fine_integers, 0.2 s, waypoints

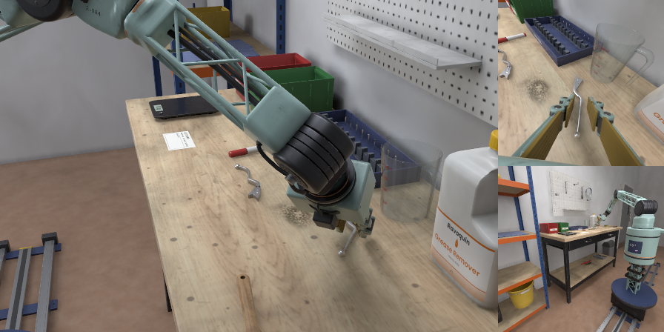R -376 -968 416, 56 -39 -73, -58 -82 0, 34. Base. Camera -1220 -653 970, 89 -12 -43, -15 -99 -2
-37570,-96806,41563,26044,-8312,10265,3430,0,0,0

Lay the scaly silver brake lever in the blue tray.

-37368,-96984,40657,26005,-8332,10236,3429,-14,-1,-4
